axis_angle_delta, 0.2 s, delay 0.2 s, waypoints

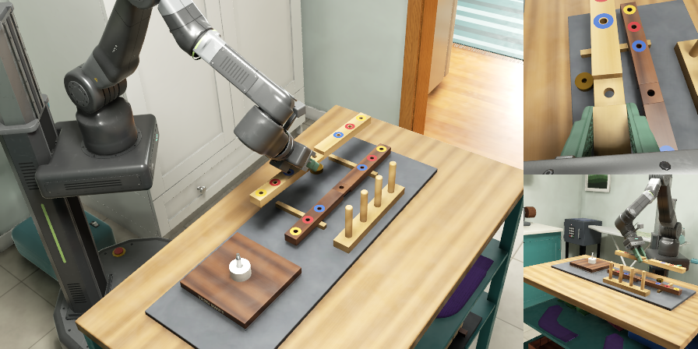R 573 -284 118, 47 45 -76, 69 -72 0, 32. Camera 486 -1423 1013, -1 78 -63, 100 -4 -8

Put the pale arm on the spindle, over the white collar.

position: -4.3 -5.7 2.3; rotation: 0.02 0.00 -1.00 21.0; gripper: 0.0
